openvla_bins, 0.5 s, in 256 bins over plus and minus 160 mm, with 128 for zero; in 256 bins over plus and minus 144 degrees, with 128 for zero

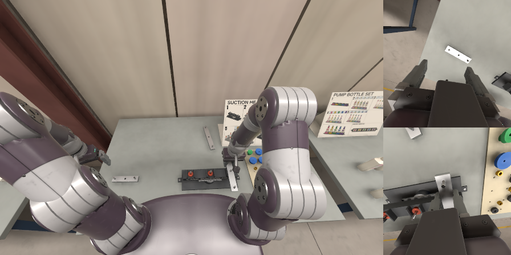R 194 187 725, 0 63 78, 100 -3 3, 29. L -429 172 626, 1 63 78, 94 -27 21, 94. Base. Camera 785, 0 -63 -78

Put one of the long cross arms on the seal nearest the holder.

127 128 129 128 128 128 122 128 128 128 128 128 128 255 128 128 128
